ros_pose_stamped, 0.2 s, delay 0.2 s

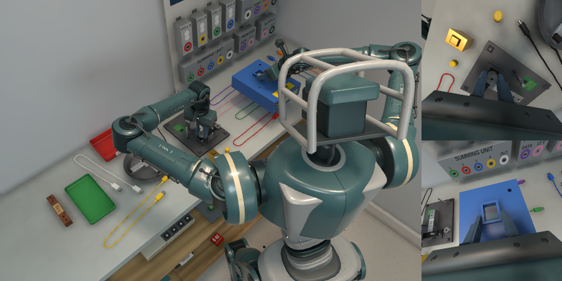R 585 -73 180, 62 34 -71, 49 -87 1, 41. L 448 214 67, 1 0 -100, 64 77 0, 23. Base. Camera -384 357 1003, 64 -14 -76, -23 -97 -2
right_pose: {position: {x: 0.5854, y: -0.0734, z: 0.1803}, orientation: {x: -0.895, y: -0.236, z: -0.368, w: 0.092}}
right_gripper: {position: 0.0406}
left_pose: {position: {x: 0.4484, y: 0.2140, z: 0.0674}, orientation: {x: 0.342, y: 0.940, z: -0.001, w: 0.005}}
left_gripper: {position: 0.0231}
base: {forward: 0.0000, left: 0.0000, turn_left: 0.000}

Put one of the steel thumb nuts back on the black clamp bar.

right_pose: {position: {x: 0.5851, y: -0.0734, z: 0.1808}, orientation: {x: -0.894, y: -0.236, z: -0.368, w: 0.092}}
right_gripper: {position: 0.0308}
left_pose: {position: {x: 0.4474, y: 0.2133, z: 0.0664}, orientation: {x: 0.362, y: 0.932, z: -0.001, w: 0.005}}
left_gripper: {position: 0.0001}
base: {forward: 0.0001, left: 0.0002, turn_left: 0.000}
